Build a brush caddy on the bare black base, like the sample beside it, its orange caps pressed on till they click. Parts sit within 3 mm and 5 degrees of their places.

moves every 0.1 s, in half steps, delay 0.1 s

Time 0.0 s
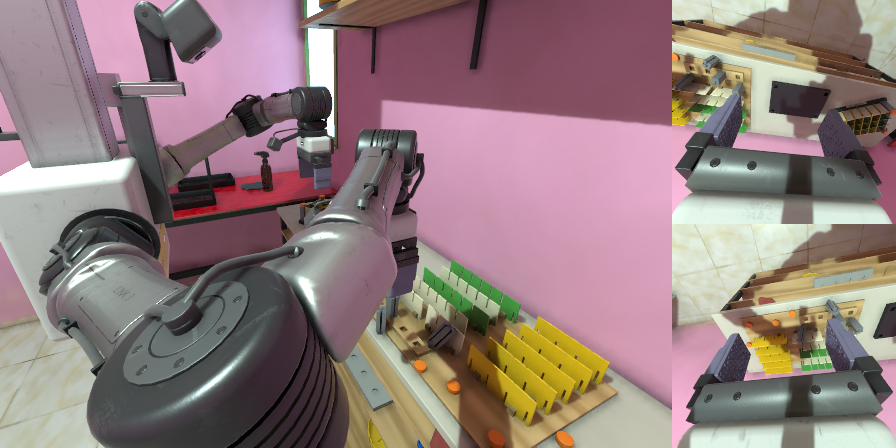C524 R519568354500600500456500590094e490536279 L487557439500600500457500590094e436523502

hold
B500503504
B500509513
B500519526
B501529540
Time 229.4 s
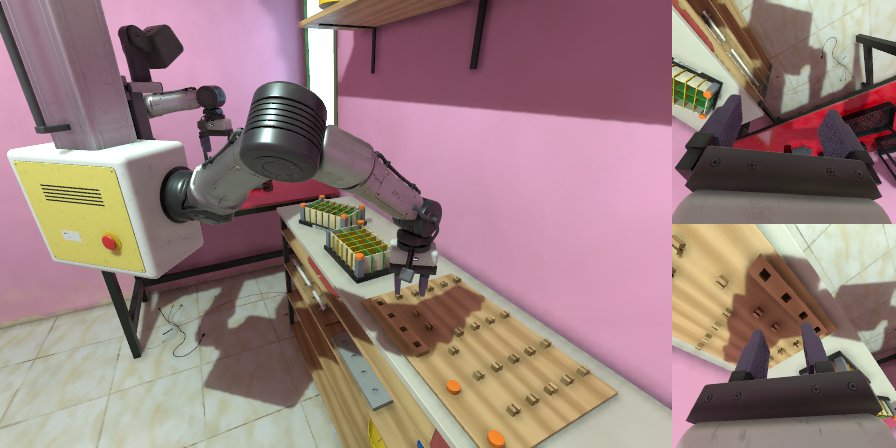C524 R544605389501600501401501512042e484516352 L396556531500600500403500524094e315523532

R544500395500496500500
R545500393500494500500
R544502395498494499500
R542508402498494499500
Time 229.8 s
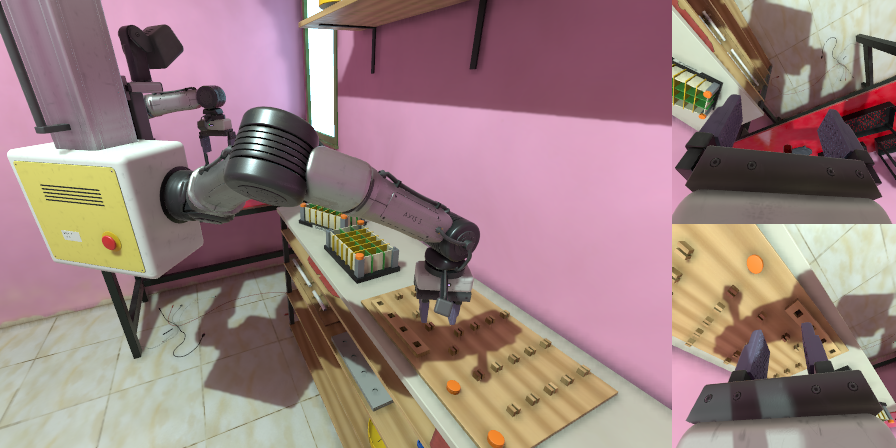C524 R553606367501600501400501509042e482523346 L396557531500600500403500524094e315523532

R532534427
R521562454
R510576480
R503572497499500497500
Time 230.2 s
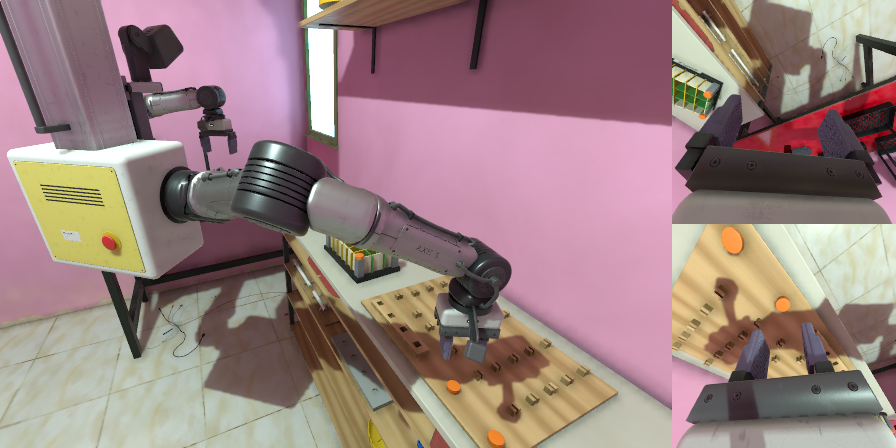C524 R558616356501600501400501507042e485533345 L396557531500600500403500524094e315523532

R502552501
R500532500
R500514500
hold
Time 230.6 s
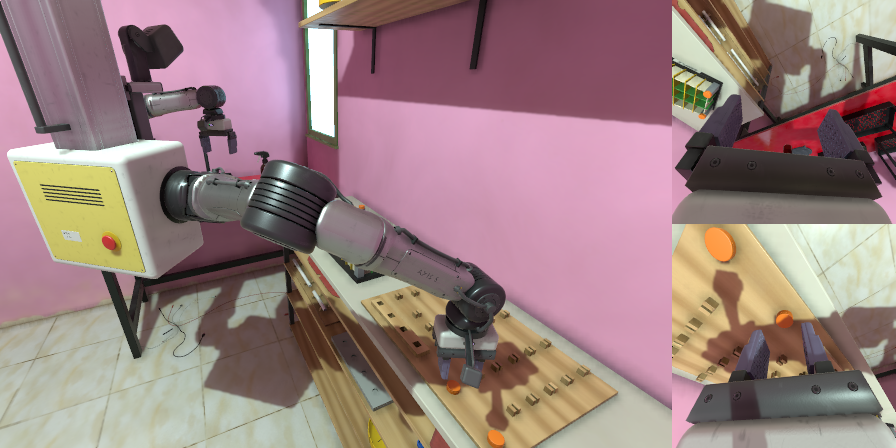C524 R558624356502600501400502507042e487536345 L396557531500600500403500524094e315523532

hold
hold
R500516500499500502500
R500530500498500506500
R501542503
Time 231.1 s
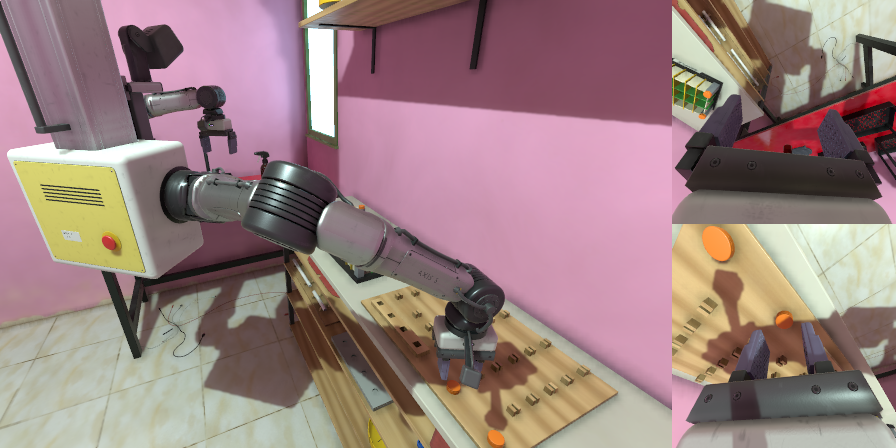C524 R558626356501600501400501507042e489538345 L396557531500600500403500524094e315523532

R501542503
R500538500
R499526497
R500512500
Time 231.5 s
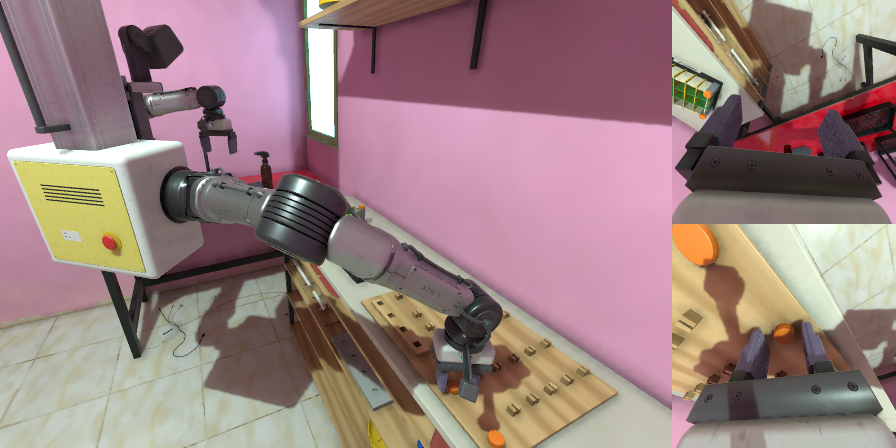C524 R558634356499600500400499507042e491542346 L396556531500600500403500524094e315523532

R500504500
hold
R500500500500500500460
R500500500500500500460
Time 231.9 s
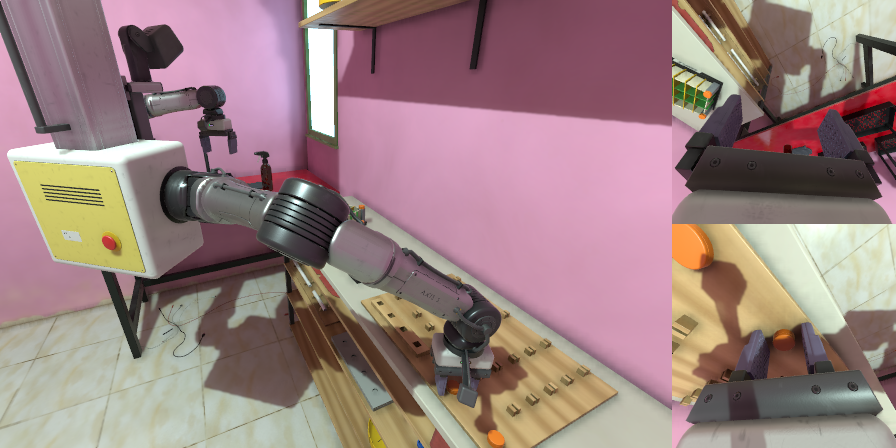C524 R558635356499600500400499507042e491543346 L396557531500600500403500524094e315523532

R500500500500500500460
R500500500500500500463
hold
hold
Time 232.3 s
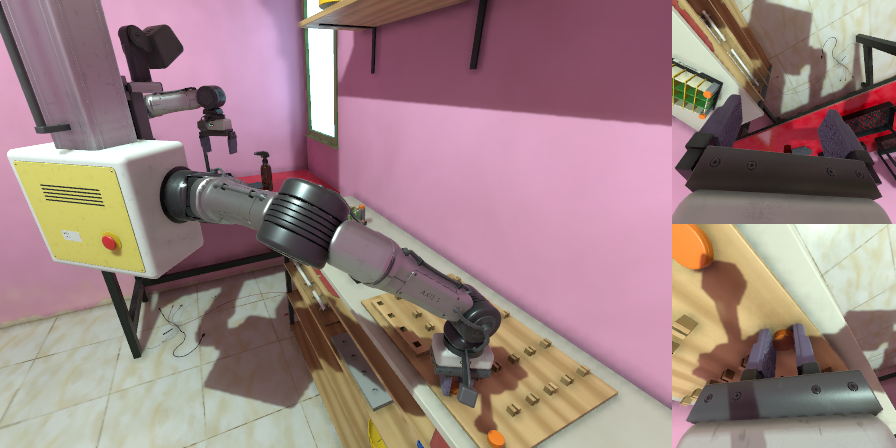C524 R558635356499600500400499507024e491543346 L396557531500600500403500524094e315523532

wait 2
R500482500
R500460500
R501434498
R500416500
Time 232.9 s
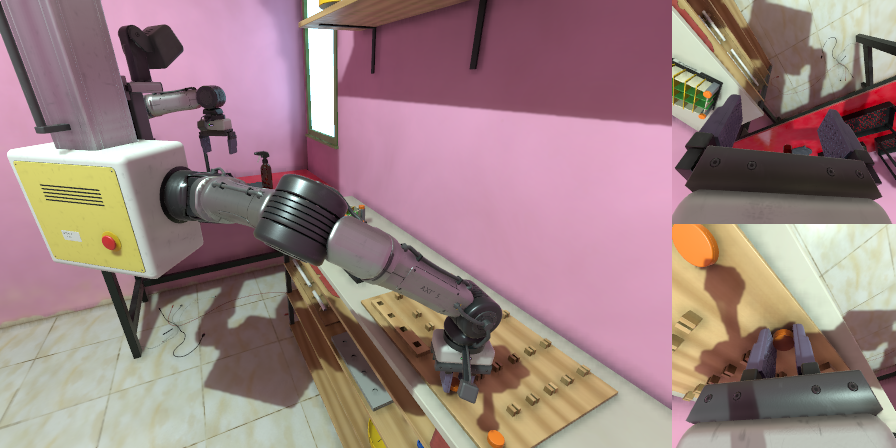C524 R558629356500600500400500507024e489539346 L396557531500600500403500524094e315523532

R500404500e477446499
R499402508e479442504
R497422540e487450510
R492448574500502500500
